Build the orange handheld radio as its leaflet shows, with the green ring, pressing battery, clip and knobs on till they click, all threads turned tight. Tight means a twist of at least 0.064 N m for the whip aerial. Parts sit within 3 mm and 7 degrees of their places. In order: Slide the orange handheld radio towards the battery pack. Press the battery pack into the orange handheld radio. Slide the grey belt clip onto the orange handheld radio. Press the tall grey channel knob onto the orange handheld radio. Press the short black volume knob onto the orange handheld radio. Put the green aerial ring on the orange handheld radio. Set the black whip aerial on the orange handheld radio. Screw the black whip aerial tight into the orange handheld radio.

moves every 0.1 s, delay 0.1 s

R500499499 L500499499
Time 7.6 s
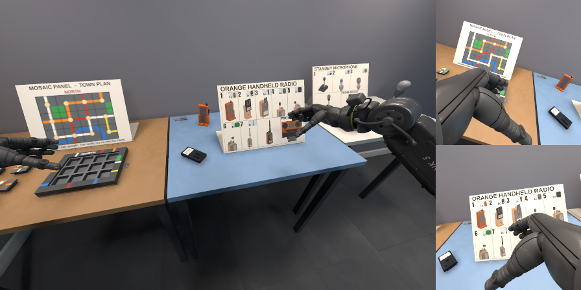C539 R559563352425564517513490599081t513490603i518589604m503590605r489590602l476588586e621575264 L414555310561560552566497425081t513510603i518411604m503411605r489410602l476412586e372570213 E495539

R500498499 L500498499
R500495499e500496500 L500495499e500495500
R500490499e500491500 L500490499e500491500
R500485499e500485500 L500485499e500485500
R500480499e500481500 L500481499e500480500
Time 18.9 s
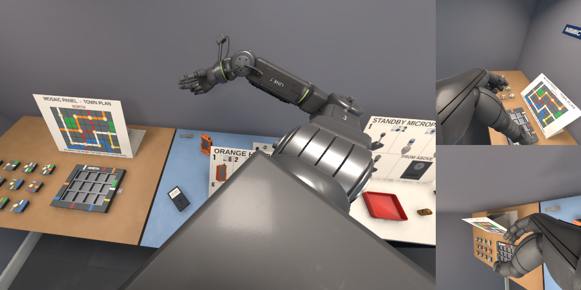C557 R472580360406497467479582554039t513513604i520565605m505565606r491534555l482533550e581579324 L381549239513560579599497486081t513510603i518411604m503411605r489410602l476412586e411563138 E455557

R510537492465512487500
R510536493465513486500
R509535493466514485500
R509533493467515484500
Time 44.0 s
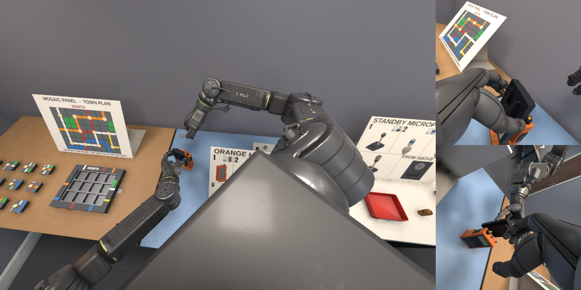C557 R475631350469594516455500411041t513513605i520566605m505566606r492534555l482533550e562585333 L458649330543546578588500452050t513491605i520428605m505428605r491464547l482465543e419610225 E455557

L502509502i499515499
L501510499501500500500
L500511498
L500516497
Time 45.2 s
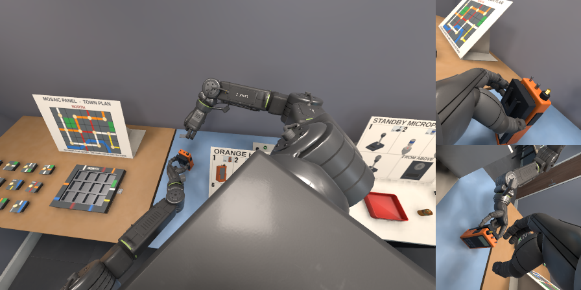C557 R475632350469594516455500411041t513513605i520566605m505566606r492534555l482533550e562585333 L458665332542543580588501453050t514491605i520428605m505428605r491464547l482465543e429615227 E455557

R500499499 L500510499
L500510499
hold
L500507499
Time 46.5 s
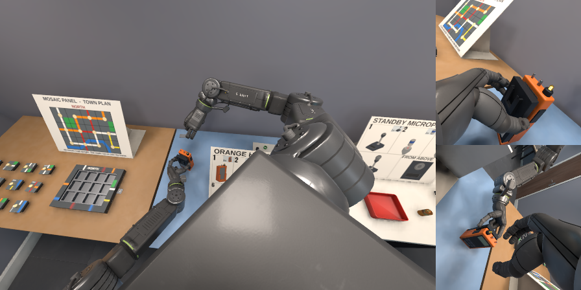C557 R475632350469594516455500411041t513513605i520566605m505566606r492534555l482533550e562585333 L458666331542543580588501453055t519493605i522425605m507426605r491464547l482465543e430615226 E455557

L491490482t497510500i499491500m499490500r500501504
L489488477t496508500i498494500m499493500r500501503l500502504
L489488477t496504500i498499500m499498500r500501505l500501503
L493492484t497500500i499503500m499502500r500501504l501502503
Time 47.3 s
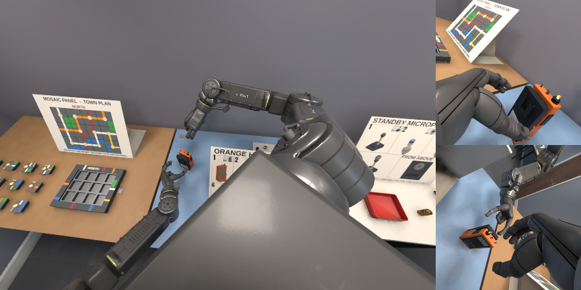C557 R475632350469594516455500411041t513513605i520566605m505566606r492534555l482533550e562585333 L454662323542543580588501453070t513502605i520420606m505419605r491466555l482468548e423615218 E455557

hold
Ll500499501
hold
hold
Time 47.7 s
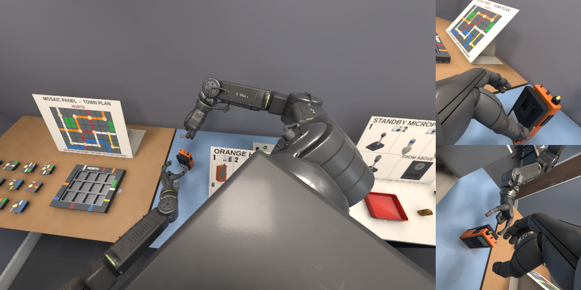C557 R475631350469594516455500411041t513513605i520566605m505566606r492534555l482533550e562585333 L454662323542543580588501453070t513502605i520420606m505419605r491466556l482467550e422614219 E455557

Ri500501500m500499499
Rt499495501i498507501m499490495
Rt500487501i496515501m499478483
Rt500481499i495519499m500474467
Rt501483497i495515497m501483468
Rt500489498m501493479
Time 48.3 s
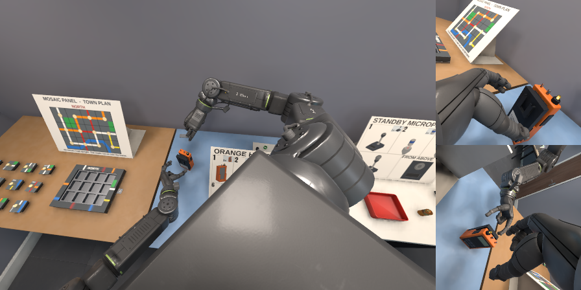C557 R475631350469594516455500411049t513500605i517581606m504543587r492534555l482533550e562585333 L454662323542543580588501453070t513502605i520420606m505419605r491466556l482467550e422614219 E455557

Rm501498489
hold
Rm500500497
hold
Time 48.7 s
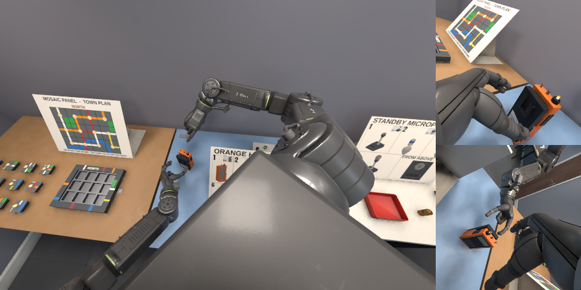C557 R475631350469594516455500411061t513489603i513589604m505536564r492534555l482533550e562585333 L454662323542543580588501453070t513502605i520420606m505419605r491466556l482467550e422614219 E455557

hold
R499491501503495502500t500501500i499497501e499493504
R498485504507490505500t500506501i499487501e499488507
R496489509513482508500t500512501i499483501
R495500511519475509500t500515501i500486501e493495505
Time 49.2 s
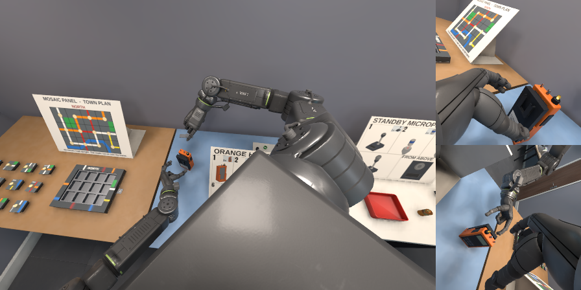C557 R474629351466592518460503408056t513492604i513584605m505537563r492534555l482533550e562583334 L454662323542543580588501453070t513502605i520420606m505419605r491466556l482467550e422614219 E455557

R494511514523471509500t500513500i500494500e490498505
R493517515525470507500t500511500i500494500e487502504
R492521515526470504500t500506500i501492500m500500499e485504504
R492523514526470501500t500501500i500498500e483501506
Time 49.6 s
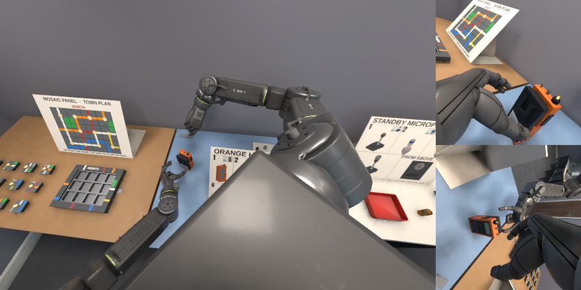C557 R472631357449582526490524404032t513508604i512569605m505537563r492534555l482533550e560582336 L454662323542543580588501453070t513502605i520420606m505419605r491466556l482467550e422614219 E455557

R492524514527470499500t500503500i500497500e482500506
R492523513527470496500t500502500i500501500
R492523513527470494500i500501500m500500501
R492522512526470492500
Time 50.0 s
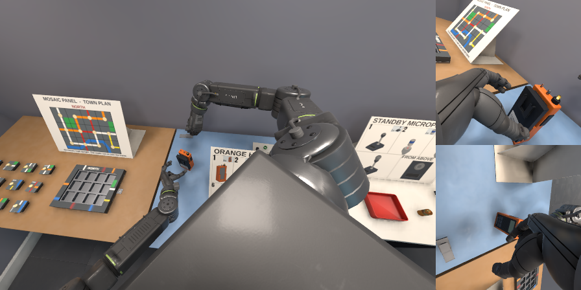C557 R468640362439573530525554419027t513512605i513565605m505537562r492534555l482533550e554582338 L454662323542543580588501453070t513502605i520420606m505419605r491466556l482467550e422614218 E455557

R492521512526470491500
R492519511525470489500
R492518511524470488500
R492517510523470487500
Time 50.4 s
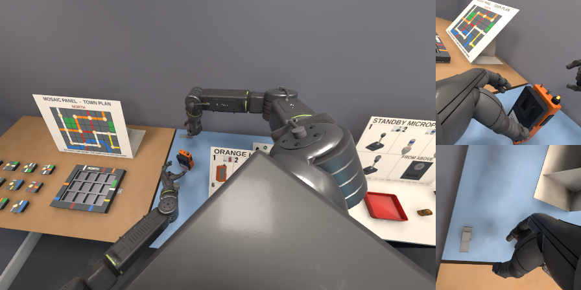C557 R465648367435571528556569455027t513512605i513567605m505537563r492534555l482533550e546585339 L454662323542543580588501453070t513502605i520420606m505419605r491466556l482467550e422614219 E455557

R492516509523470486500e478500503
R492514508522470485500e478496504
R493513508521469484500
R493511507519469484500
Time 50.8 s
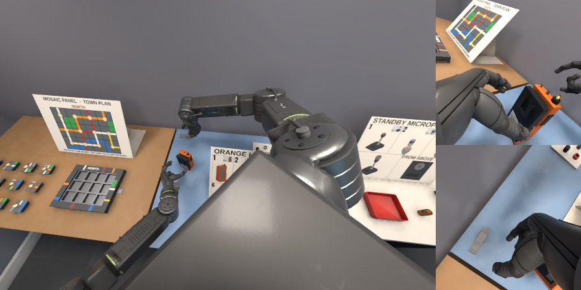C557 R463655371438574523577564500027t513512605i513567605m505537563r492534555l482533550e539585340 L454662323542543580588501453070t513502605i520420606m505419605r491466556l482467550e422614219 E455557

R494511507518468484500
R494509507517468483500
R494509506515467483500
R494508506514467483500
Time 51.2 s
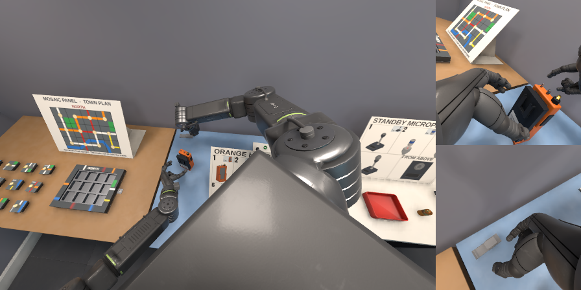C557 R460660375447583516577540549027t513512605i513567605m505537563r492534555l482533550e531585340 L454662323542543580588501453070t513502605i520420606m505419605r491466556l482467550e422614219 E455557

R494508505512466483500
R494508506511466483500
R495508506510465484500
R495509506509464484500
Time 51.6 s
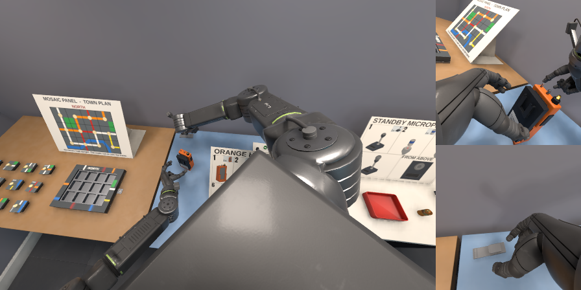C557 R459663377459590510559518579027t513512605i513567605m505537563r492534555l482533550e529584340 L454662323542543580588501453070t513502605i520420606m505419605r491466556l482467550e422614219 E455557

R496509507507464484500
R497512507505467485500
R498518511503477489500
R499522512502487494500
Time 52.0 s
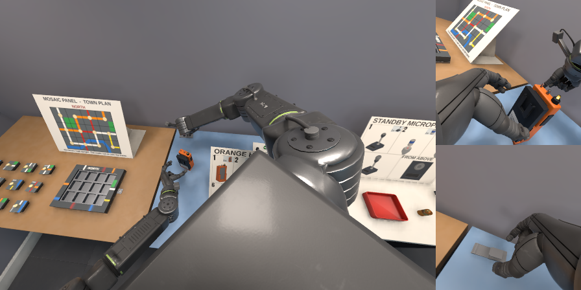C557 R458667379475597503521502598027t513512605i513567605m505537563r492534555l482533550e526583340 L454662323542543580588501453070t513502605i520420606m505419605r491466556l482467550e422614219 E455557

R500517508
R500508503
R501502500
hold
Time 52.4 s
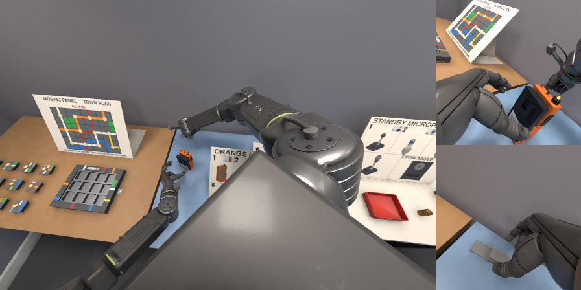C557 R458673383480598502509500600027t513512605i513567605m505537563r492534555l482533550e522586338 L454662323542543580588501453070t513502605i520420606m505419605r491466556l482467550e422614218 E455557

hold
R498507499500497500500
R497515499500495500500
R497519499500495500500
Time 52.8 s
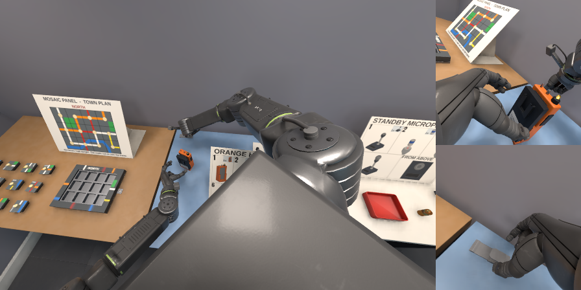C557 R457674383479598502509500600027t513512605i513567605m505537563r492534555l482533550e522586338 L454662323542543580588501453070t513502605i520420606m505419605r491466556l482467550e422614219 E455557

R499517499
R500511498
hold
hold
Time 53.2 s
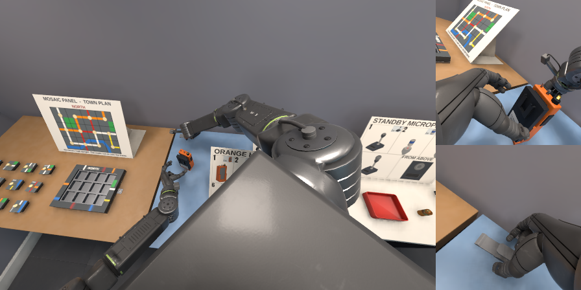C557 R457681383480598501504500600027t513512605i513567605m505537563r492534555l482533550e519590335 L454662323542543580588501453070t513502605i520420606m505419605r491466556l482467550e422614219 E455557

hold
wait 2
R499498499
hold
hold
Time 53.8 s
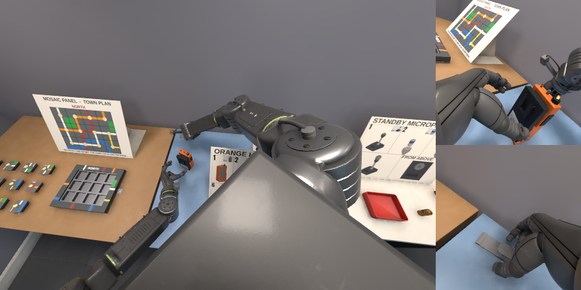C557 R456681383479598501504500600027t513512605i513567605m505537563r492534555l482533550e518590335 L454662323542543580588501453070t513502605i520420606m505419605r491466556l482467550e422614219 E455557

hold
Rt500503500i500497500
Rt500505500i500495500
Ri500495500
Rt500504500i500495500
Rt500504500i500495500
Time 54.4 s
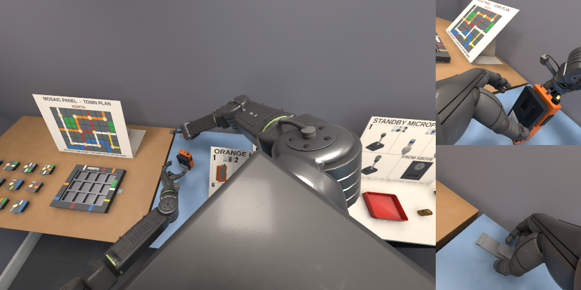C557 R456681383479598501504500600021t513516605i513562605m505537563r492534555l482533550e518590335 L454662323542543580588501453070t513502605i520420606m505419605r491466556l482467550e422614219 E455557

Rt500504500i500495500
Rt500504500i500495500
Rt500504500i500495500
Rt500505500i500495500
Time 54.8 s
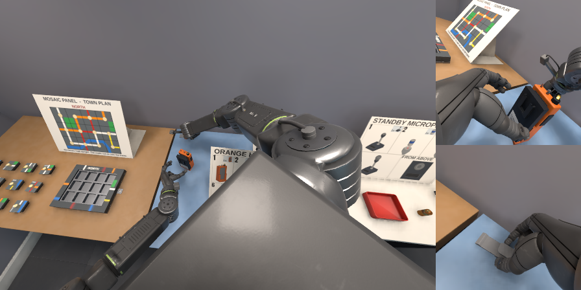C557 R456681383479598501504500600014t513520605i513557605m505537563r492534555l482533550e518590335 L454662323542543580588501453070t513502605i520420606m505419605r491466556l482467550e422614219 E455557

Rt499505500i500495500
Rt500502500i501494500
Rt500503499i500496499
Rt501509497i501491497m500500498r500500499l500500499
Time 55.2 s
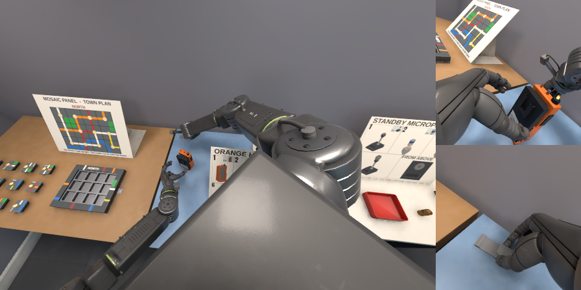C557 R456681383479598501504500600009t513523605i513553606m505537563r492534555l482533550e518590335 L454662323542543580588501453070t513502605i520420606m505419605r491466556l482467550e422614219 E455557

Rt501516495i502487495m500500497r500500497l500500498
Rt502517495i503486495
Ri503485495m500500497r500500498l501500498
Rr500500498l501500498
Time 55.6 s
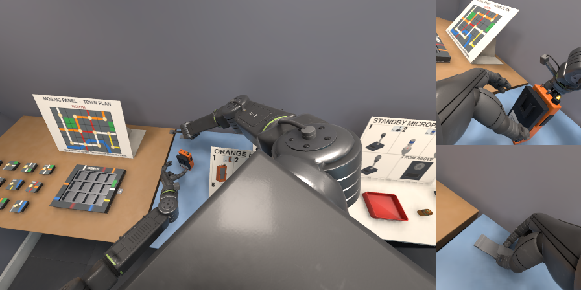C557 R456681383479598501504500600007t513524604i513552605m505537560r492534553l482533548e518590335 L454662323542543580588501453070t513502605i520420606m505419605r491466556l482467550e422614219 E455557

Rm500500497r500500498
Rr500500498l500500498
hold
Rm500500497r499500498l500500498
hold
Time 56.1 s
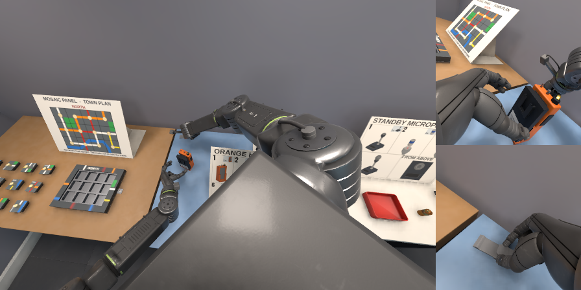C557 R456681383479598501504500600007t513524604i514552606m505537556r492534550l482533545e518590335 L454662323542543580588501453070t513502605i520420606m505419605r491466556l482467550e422614219 E455557

R500498498
R500494498m500501498r500501499l500501499
R500489499
R501482499
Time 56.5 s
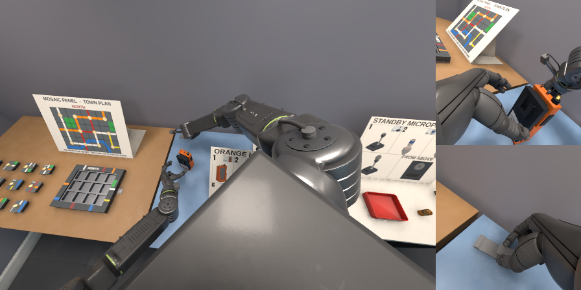C557 R456680383479598501504500600008t513525604i514552606m505537553r492534548l482534544e519590335 L454662323542543580588501453070t513502605i520420606m505419605r491466556l482467550e422614219 E455557

R501477499
R501482499t503516495i501485494r500501499l500501499
R500490499
R500497498
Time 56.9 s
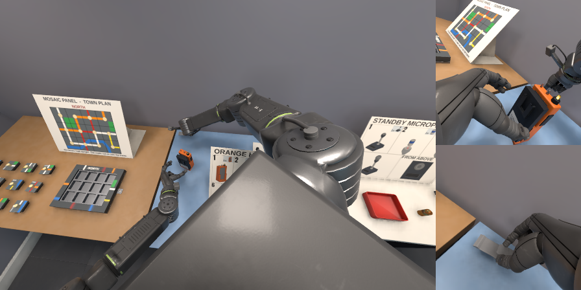C557 R456674383479598501504500600008t513524604i514551606m505538553r492535547l482535543e522586338 L454662323542543580588501453070t513502605i520420606m505419605r491466556l482467550e422614219 E455557

hold
hold
R500507499
R500515499
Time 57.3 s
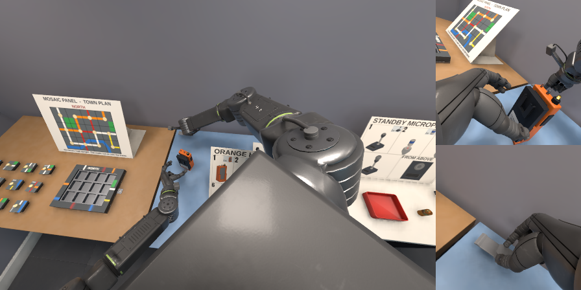C557 R457674383479598501504500600008t515524605i513551605m505538553r492535547l482535543e522586338 L454662323542543580588501453070t513502605i520420606m505419605r491466556l482467550e422614219 E455557

R500517498
R500513498
hold
R501502499t500516495r500501500
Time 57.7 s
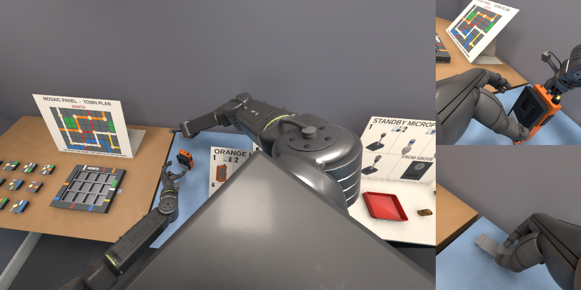C557 R456679383479598501504500600008t515524605i513551605m505538553r492535547l482535543e519589336 L454662323542543580588501453070t513502605i520420606m505419605r491466556l482467550e422614219 E455557

hold
hold
hold
Rt500508498i501493498
